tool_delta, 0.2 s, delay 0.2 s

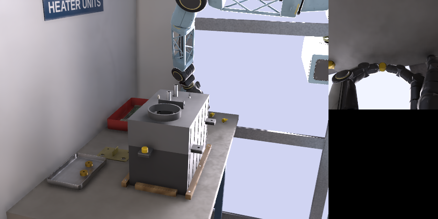R 185 628 1660, 33 86 39, -72 -4 70, 14, tips 0 -21 157, 30 116 164, 0 16 159, -30 105 171. Base. Camera 651, 1 35 94, 100 -2 0

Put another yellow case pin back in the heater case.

R493501487500500500487t500502499i500487508m500496499r500495503 B500500500
